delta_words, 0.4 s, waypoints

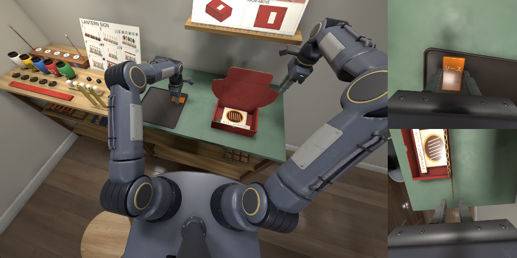R 398 444 470, -7 100 0, 29 3 96, 24. L -97 653 595, 0 100 0, -22 0 -98, 43. Base. Head 5 60. Camera 671, 0 87 50, 100 0 0

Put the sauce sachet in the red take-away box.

R right 1 tipaway 0 L up 42 tipaway 0 close 2 B500500500 E495496
